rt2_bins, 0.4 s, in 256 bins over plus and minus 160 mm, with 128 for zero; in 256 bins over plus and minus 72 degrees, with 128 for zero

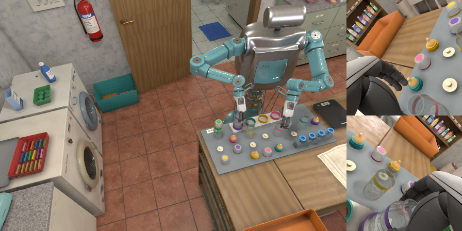R 459 -271 989, 0 0 -100, 100 -4 0, 44, tips 15 16 124, 21 75 125, 4 75 125. L 537 -42 1005, 0 0 -100, -95 30 0, 63, tips 15 -8 124, 21 -86 126, 4 -86 125. Base. Camera 1315 -613 2063, -64 -5 -76, 3 100 -9

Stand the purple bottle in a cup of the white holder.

0 130 130 109 128 128 128 177 128 128 128 128 128 128 128 128 128 128 128 96 128 128 128 87 128 128 128 128 128 128 128 128 128 128 128 128
